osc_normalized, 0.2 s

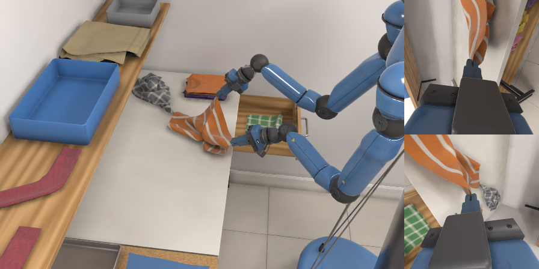R 704 -283 940, 67 14 -73, 71 15 68, 2. L 580 -72 874, 89 -2 -45, -45 1 -89, 2. Base. Camera 263 1408 2083, 23 -75 -62, -95 -31 2

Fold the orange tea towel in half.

[-0.068, 0.037, 0.131, 0.019, -0.054, 0.011, 1.00, -0.009, 0.080, 0.193, -0.010, 0.030, 0.010, 1.00, 0.000, 0.000, 0.000]
